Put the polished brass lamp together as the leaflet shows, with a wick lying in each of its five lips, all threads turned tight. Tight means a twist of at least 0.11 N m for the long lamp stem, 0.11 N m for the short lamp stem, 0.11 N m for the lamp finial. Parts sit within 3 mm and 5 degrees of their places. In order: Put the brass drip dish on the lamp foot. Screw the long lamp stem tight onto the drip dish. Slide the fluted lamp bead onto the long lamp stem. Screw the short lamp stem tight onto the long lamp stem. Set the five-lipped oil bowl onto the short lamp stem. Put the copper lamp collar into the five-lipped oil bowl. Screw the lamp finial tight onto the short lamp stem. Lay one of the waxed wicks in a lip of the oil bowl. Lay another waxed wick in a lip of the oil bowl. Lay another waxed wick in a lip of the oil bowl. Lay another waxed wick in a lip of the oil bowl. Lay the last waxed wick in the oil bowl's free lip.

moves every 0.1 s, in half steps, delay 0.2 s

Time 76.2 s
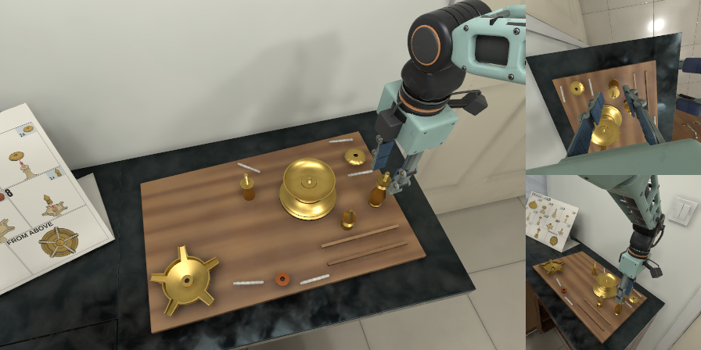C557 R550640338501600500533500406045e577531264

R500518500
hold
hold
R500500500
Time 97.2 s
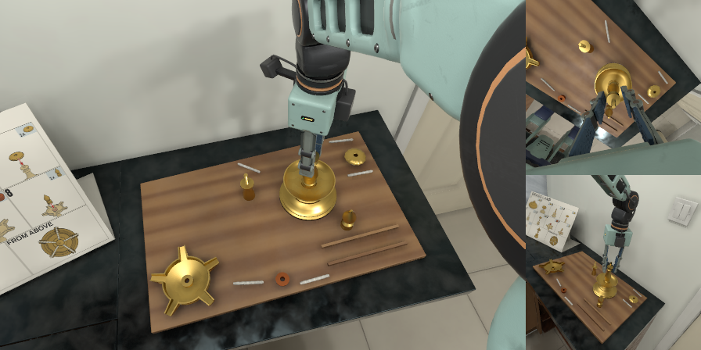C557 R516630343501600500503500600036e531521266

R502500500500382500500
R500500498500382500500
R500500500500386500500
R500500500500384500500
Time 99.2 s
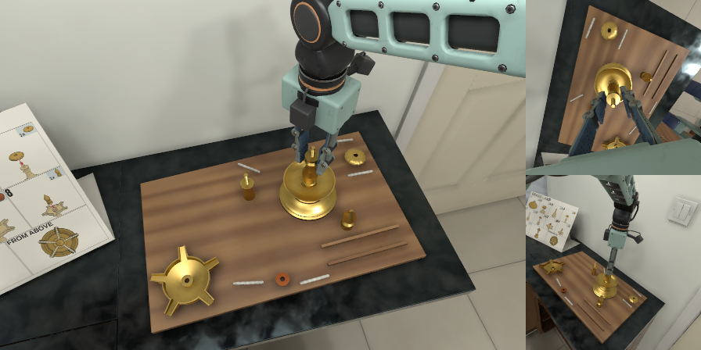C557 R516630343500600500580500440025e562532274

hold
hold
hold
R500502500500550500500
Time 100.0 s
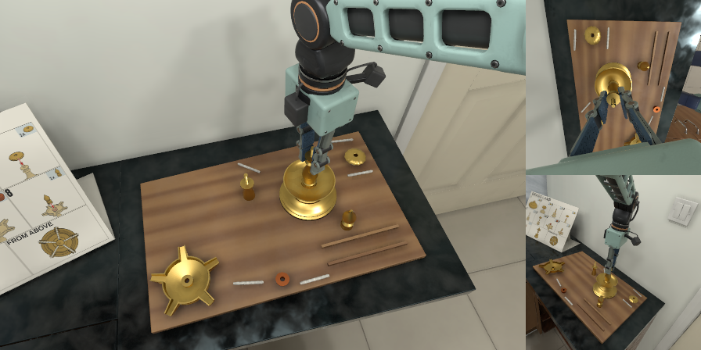C557 R516630343500600500533500405024e557529272

R500502500500616500500
R500502500500616500500
R500502500500616500500
R500502500500616500500e475492493
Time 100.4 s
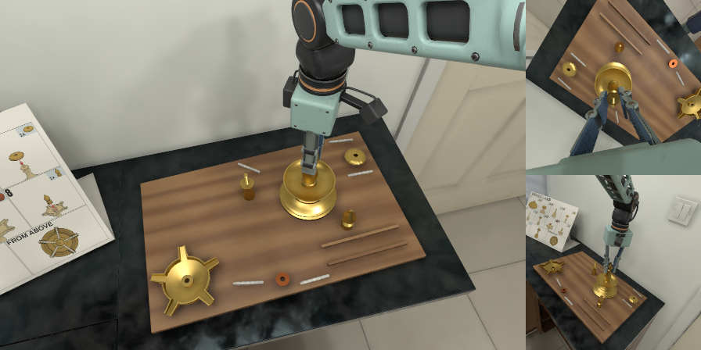C557 R516630343500600500446500416024e549525270

R500502500500614502500
R500502500500616502500
R500502500500616502500
R498502500500614502500
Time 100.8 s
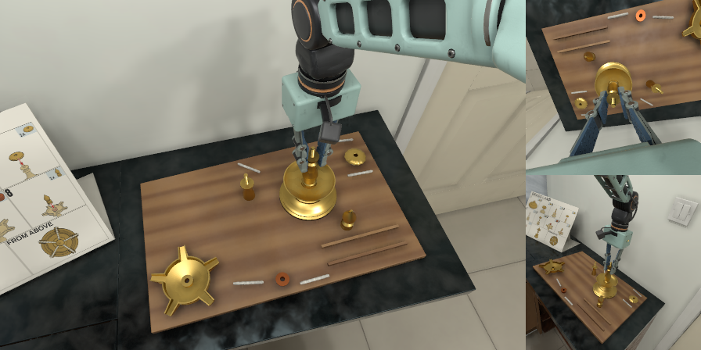C557 R516630343501600500401501489024e543523268

R498502500500618502500
R498502500500618502500
R498502502500618502500
R498502502500614502500e480496496
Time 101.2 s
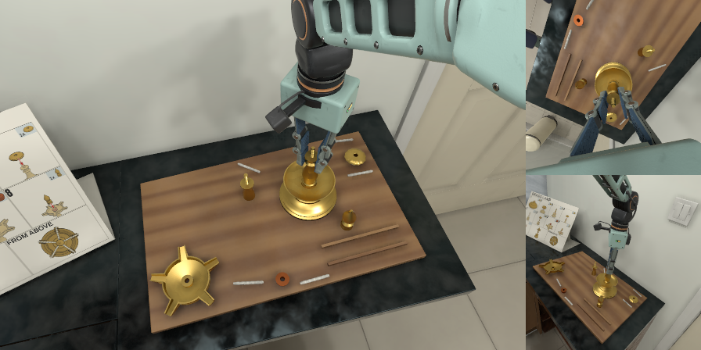C557 R516630343501600500438501578024e536521267

R500502502502616502500
R500502502502618500500
R500502502500616500500
R500502502500616500500
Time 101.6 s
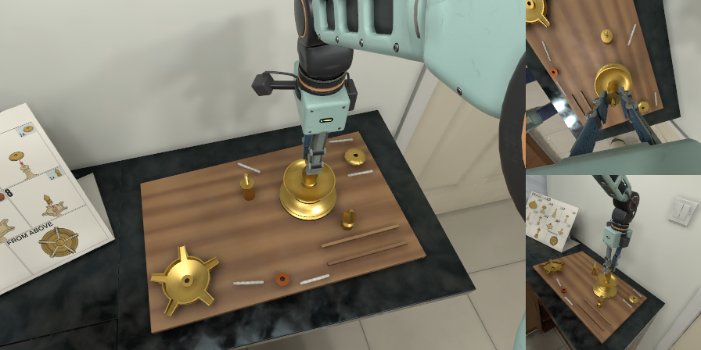C557 R516630343500600500511500599024e530521266

R500502502500618500500
R500502502500616500500e480502498
R500502502500606500512
R500502502500566500500
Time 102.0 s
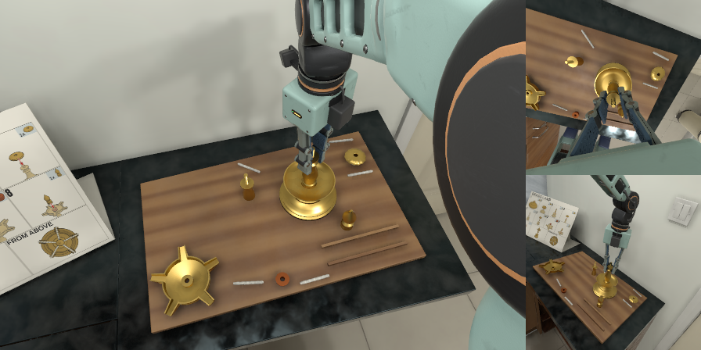C557 R516630343500600500584500554024e525521265

hold
hold
R500500500500500500500
hold
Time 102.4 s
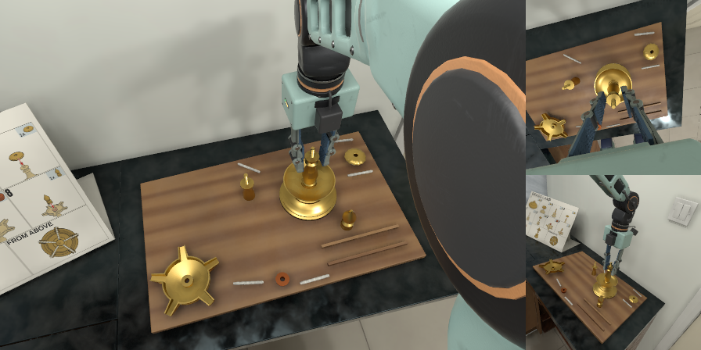C557 R516630344501600500596499527036e523521265

hold
R500500498500452500500
R498500498500406500500
R500498500500394500500
R500500500500392500500
R500500500500392500500
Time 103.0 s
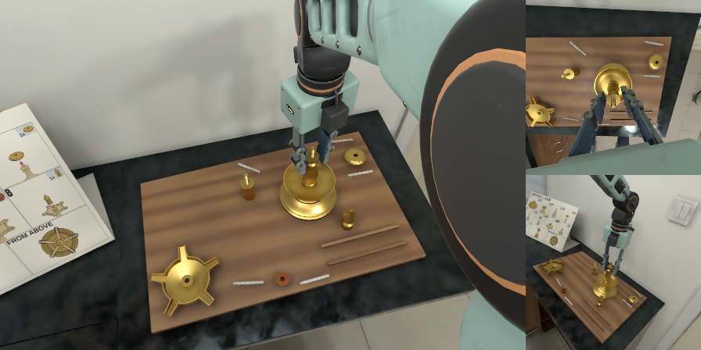C557 R516630343500600500575500566036e526521266

R500500498500392500500
R500500498500392500500
R500500500500392500500e532502506
R500500500500392500500
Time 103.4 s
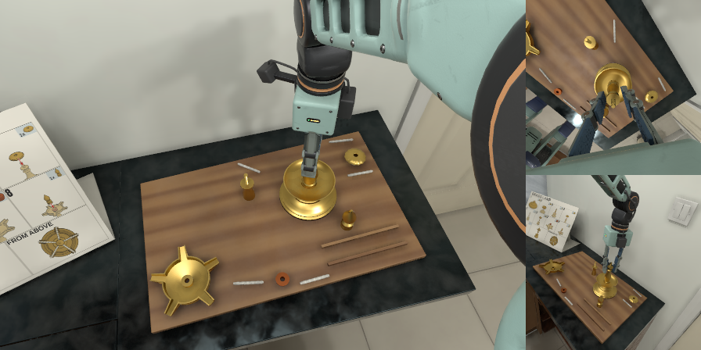C557 R516630343500600500501500600036e531521266

R502500500500392500500
R500500500500390498500
R500500500502392498500
R502500500500392500500
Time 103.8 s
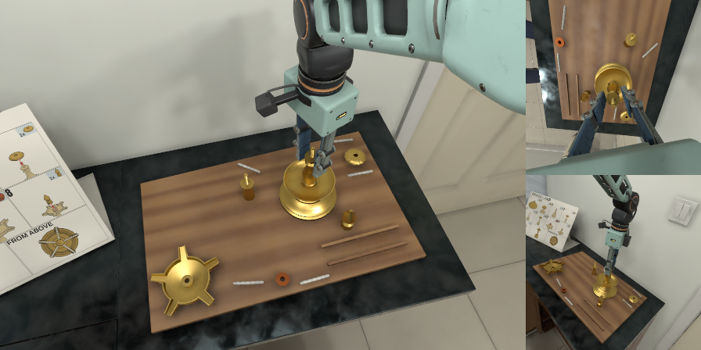C557 R516630343500600500427500568036e537522268

R502500500500392500500e533508508
R500500500500392500500
R500500498500390500500
R500500500500390500500
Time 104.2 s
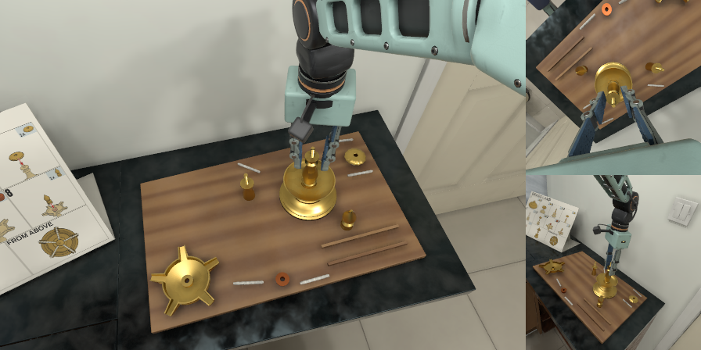C557 R516630343500600500402500482036e544523269

R502502500500390498500
R502502502500392498500
R500500500500392500500e535516510
R500500500500392500500
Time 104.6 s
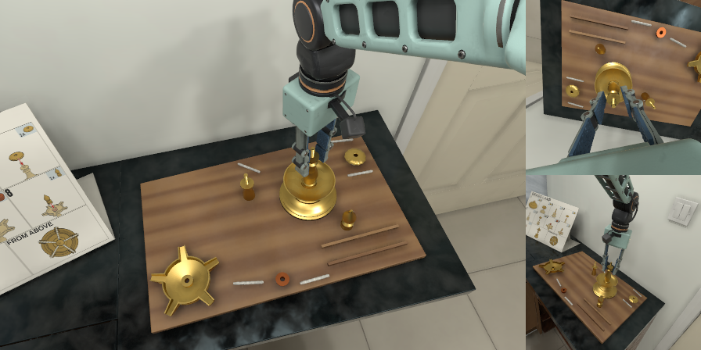C557 R516630343500600500439500421036e549525270

R500500500500398500475
R500500500500440500500
R500500500500480500500
hold
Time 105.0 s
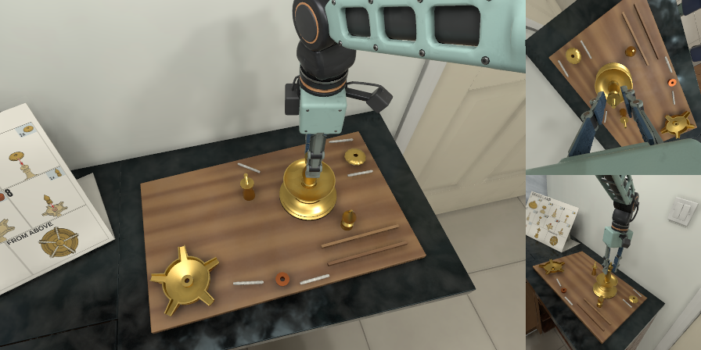C557 R516630343500600500511500401034e556528272

hold
hold
hold
hold
